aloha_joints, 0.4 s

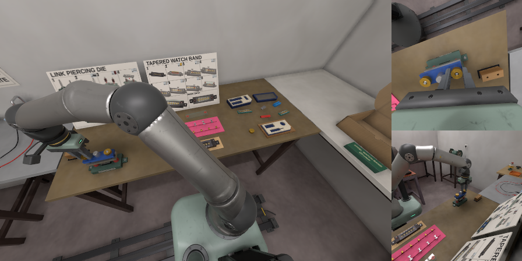R joints -45 37 22 75 -14 70 80, 347 516 106, -1 0 -100, 20 98 0, 27. Torso joints 381. Base. Camera 6 133 585, 60 -14 -79, -23 -97 0
[-0.792, 0.642, 0.389, 1.314, -0.236, 1.230, 1.394, 0.24, 0.381, 0.000, 0.000, 0.000]

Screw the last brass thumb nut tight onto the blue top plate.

[-0.898, 0.627, 0.217, 1.305, -0.128, 1.228, 2.215, 0.16, 0.380, 0.000, 0.000, 0.000]
